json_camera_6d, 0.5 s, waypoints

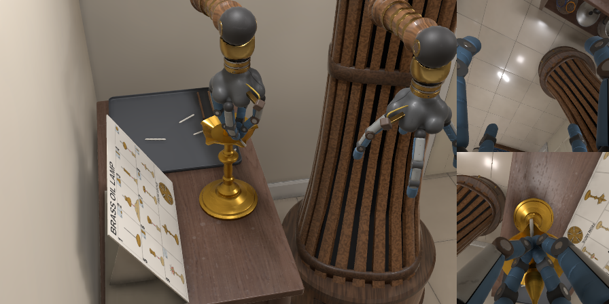R 20 -53 1422, 0 77 64, -94 -21 26, 0, tips 0 -9 180, 9 -2 180, -1 9 180, -10 1 180. L 406 12 1313, 1 77 64, -99 -9 12, 195, tips 0 110 179, 110 0 179, 0 -110 179, -110 0 179. Base. Camera 1134, 0 -77 -63
{"right": {"position": [0.020, -0.053, 1.422], "rotation": [-0.332, 0.601, -0.727, -0.943, -0.209, 0.258], "gripper": 0.000, "thumb": [0.000, -0.009, 0.180], "index": [0.009, -0.002, 0.180], "middle": [-0.001, 0.009, 0.180], "ring": [-0.010, 0.001, 0.180]}, "left": {"position": [0.406, 0.012, 1.313], "rotation": [-0.149, 0.630, -0.762, -0.989, -0.090, 0.119], "gripper": 0.195, "thumb": [0.000, 0.110, 0.179], "index": [0.110, 0.000, 0.179], "middle": [0.000, -0.110, 0.179], "ring": [-0.110, 0.000, 0.179]}, "base": [0.000, 0.000, 0.000]}

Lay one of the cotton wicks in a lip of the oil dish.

{"right": {"position": [0.020, -0.049, 1.425], "rotation": [-0.340, 0.598, -0.726, -0.940, -0.214, 0.264], "gripper": 0.000, "thumb": [0.000, 0.003, 0.173], "index": [-0.009, 0.000, 0.169], "middle": [0.000, -0.010, 0.169], "ring": [0.008, 0.000, 0.169]}, "left": {"position": [0.406, 0.012, 1.314], "rotation": [-0.149, 0.630, -0.762, -0.989, -0.090, 0.119], "gripper": 0.195, "thumb": [0.000, 0.110, 0.179], "index": [0.110, 0.000, 0.179], "middle": [0.000, -0.110, 0.179], "ring": [-0.110, 0.000, 0.179]}, "base": [0.000, 0.000, 0.001]}
